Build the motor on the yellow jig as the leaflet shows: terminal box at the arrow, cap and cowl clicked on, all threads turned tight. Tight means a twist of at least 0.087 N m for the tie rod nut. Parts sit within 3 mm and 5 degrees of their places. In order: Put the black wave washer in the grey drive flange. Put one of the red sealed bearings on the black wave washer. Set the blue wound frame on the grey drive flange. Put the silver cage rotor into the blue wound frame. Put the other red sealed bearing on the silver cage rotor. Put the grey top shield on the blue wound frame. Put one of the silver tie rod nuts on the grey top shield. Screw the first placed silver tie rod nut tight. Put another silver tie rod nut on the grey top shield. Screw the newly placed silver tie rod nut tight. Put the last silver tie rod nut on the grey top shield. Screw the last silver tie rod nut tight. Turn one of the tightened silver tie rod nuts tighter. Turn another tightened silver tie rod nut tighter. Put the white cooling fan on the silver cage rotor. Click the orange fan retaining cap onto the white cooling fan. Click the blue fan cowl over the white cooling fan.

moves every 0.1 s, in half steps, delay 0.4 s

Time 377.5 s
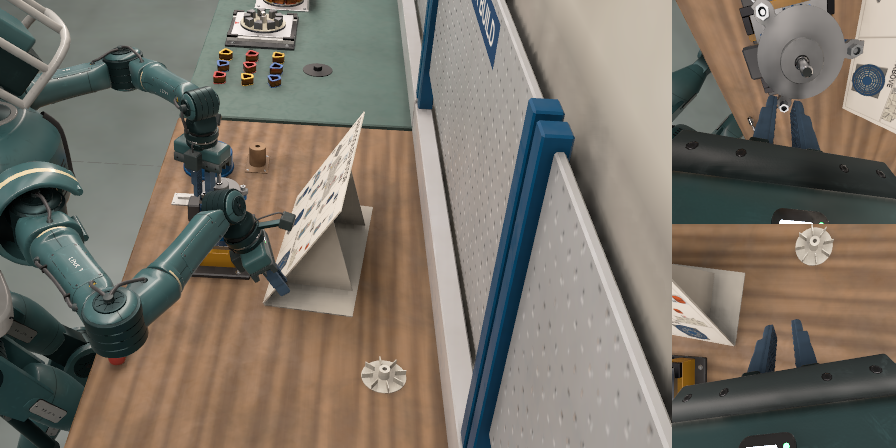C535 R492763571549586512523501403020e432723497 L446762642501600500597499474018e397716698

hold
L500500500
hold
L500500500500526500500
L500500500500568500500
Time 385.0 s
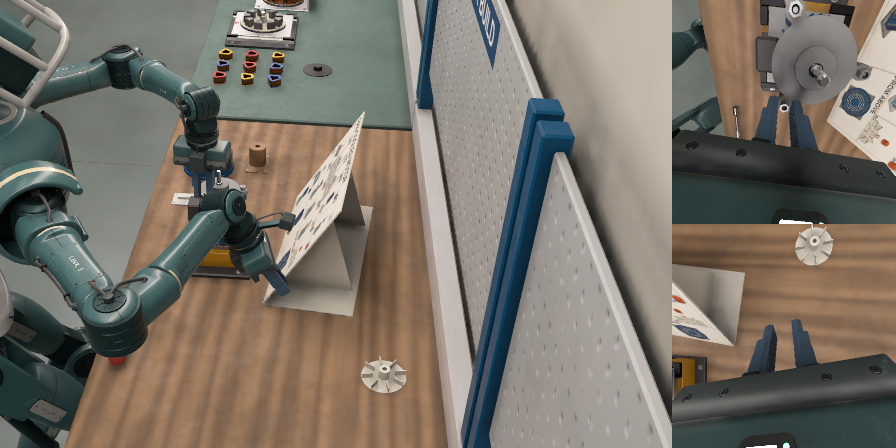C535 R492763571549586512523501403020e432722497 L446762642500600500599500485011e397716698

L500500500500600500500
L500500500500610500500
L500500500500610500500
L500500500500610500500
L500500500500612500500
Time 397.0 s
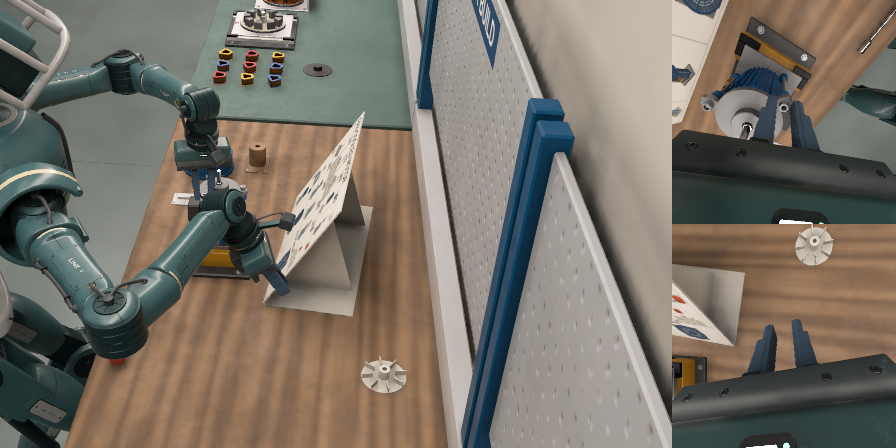C535 R492763571549586512523501403020e432723497 L446762642500600500407500463018e397719698

L500500500500390500500
L500500500500388500500
L500500500500388500500
L500500500500388500500e502504498
L500500500500390500500
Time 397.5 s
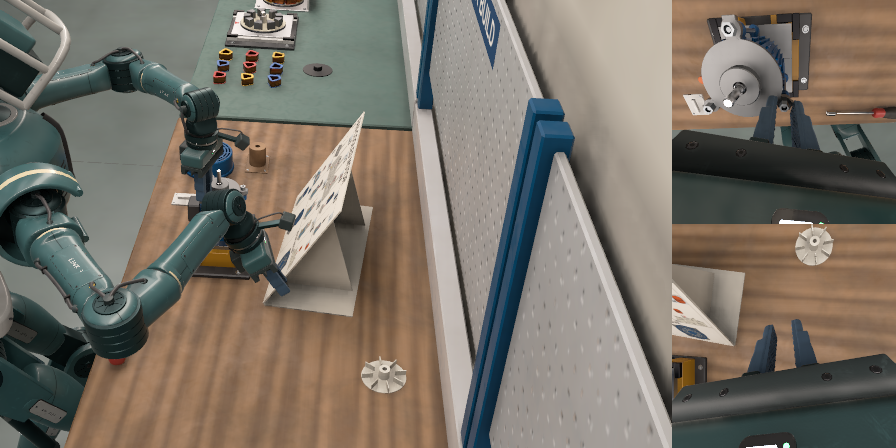C535 R492763571549586512523501403020e432723497 L446762642501600500481500402018e397718698

L500500500500390500500
L500502500500388500500
L500500500500396500500
L498500500500434500500
L500500500500474500500
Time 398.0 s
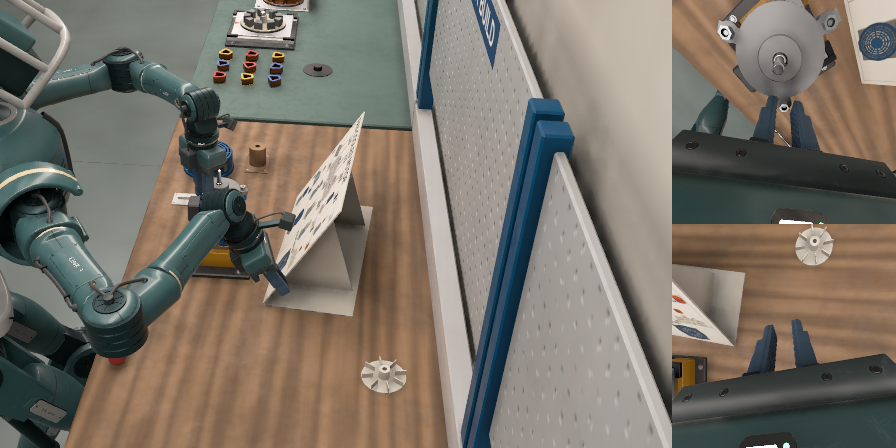C535 R492763571549586512523501403020e432723497 L446762642500600500573500432018e397718698

L500500500
L500500500500500500482
hold
hold
hold
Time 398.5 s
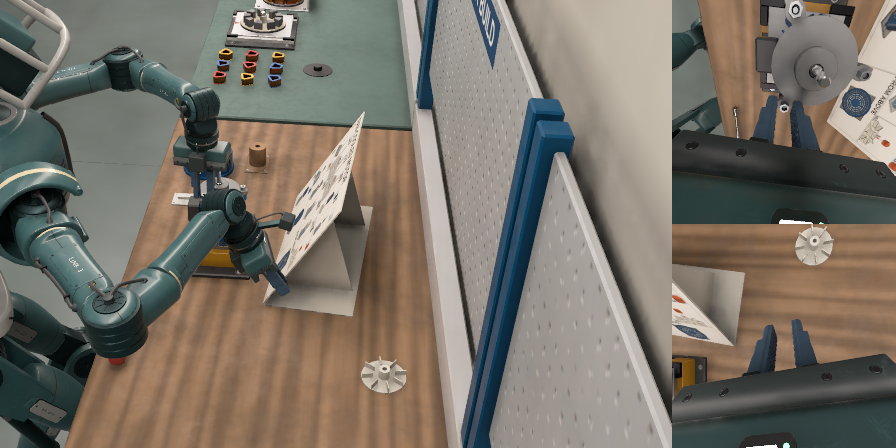C535 R492763571549586512523501403020e432723497 L446763642500600500599500485018e397717698

L500500500500508500500
L500500500500546500500
L500500500500586500500
L500500500500606500500
L500500500500610500500
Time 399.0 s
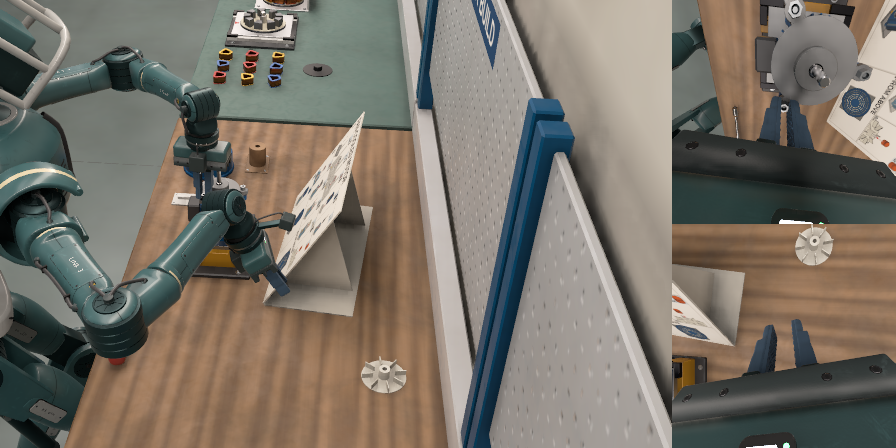C535 R492763571549586512523501403020e432723497 L446763642500600500599500485009e397717698

L500500500500610500500
L500500500500612500500
L500500500500612500500
L500500500500612500500
L500500500500610500500
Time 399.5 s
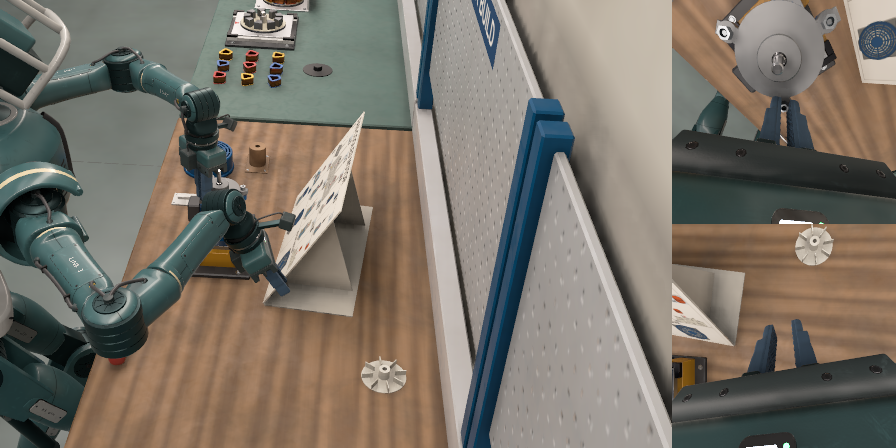C535 R492763571549586512523501403020e432723497 L446763642500600500557500418009e397717698

L500500500500610500500
L500500500500612500500
L500500500500612500500
L500500500500612500500
L500500500500610500500
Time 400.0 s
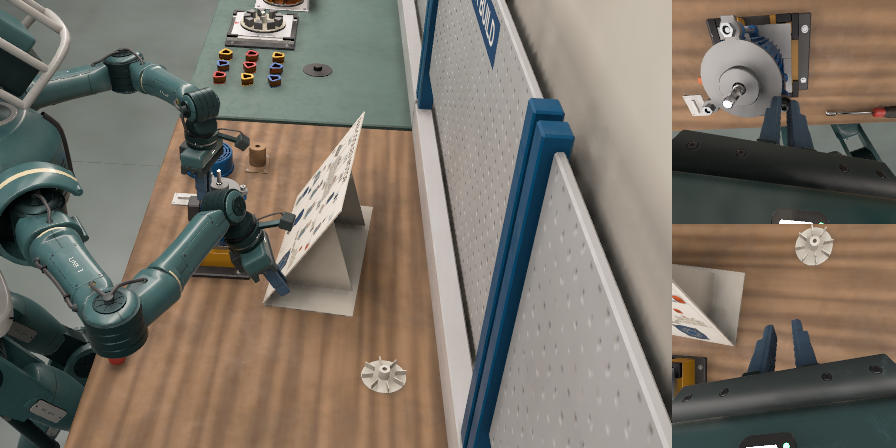C535 R492763571549586512523501403020e432723497 L446763642501600500462500408009e397718698

L500500500500610500500
L500500500500612500500
L500500500500612500500
L500500500500610500500
L500500500500610500500
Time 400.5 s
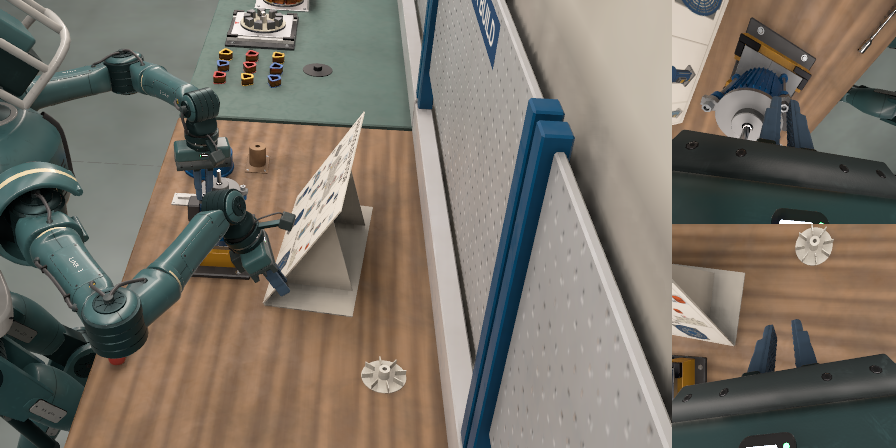C535 R492763571549586512523501403020e432723497 L446763642501600500400501493009e397719698

L500500500500612500500
L500500500500612500500
L500500500500612500500
L500500500500610500500
L500500500500610500500
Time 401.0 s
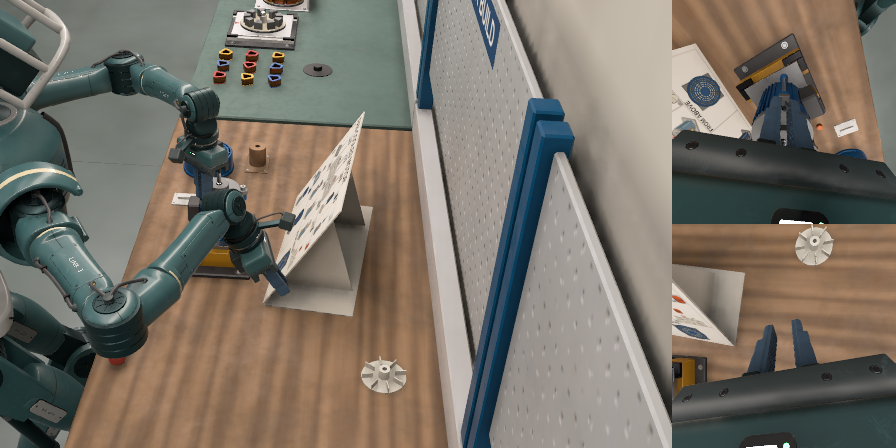C535 R492763571549586512523501403020e432723497 L446763642501600500433501574009e397719698

L500500500500612500500
L500500500500604500500
L500500500500566500500
L500500500500526500500
hold
